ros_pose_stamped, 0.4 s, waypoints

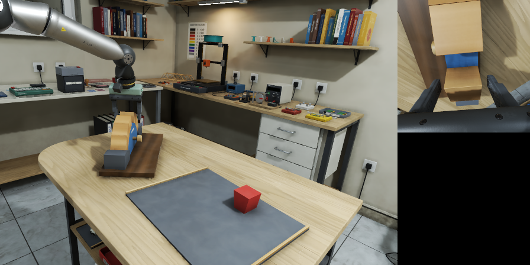R 658 146 139, 13 16 -98, -75 67 0, 75. Base. Camera 162 -710 406, 68 66 -32, 71 -70 6
pose: {position: {x: 0.6582, y: 0.1462, z: 0.1392}, orientation: {x: -0.406, y: 0.908, z: 0.044, w: 0.093}}
gripper: {position: 0.0752}
base: {forward: 0.0000, left: 0.0000, turn_left: 0.000}

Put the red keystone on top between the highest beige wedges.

pose: {position: {x: 0.6572, y: 0.1107, z: 0.2025}, orientation: {x: -0.432, y: 0.893, z: 0.017, w: 0.127}}
base: {forward: 0.0000, left: -0.0001, turn_left: 0.000}
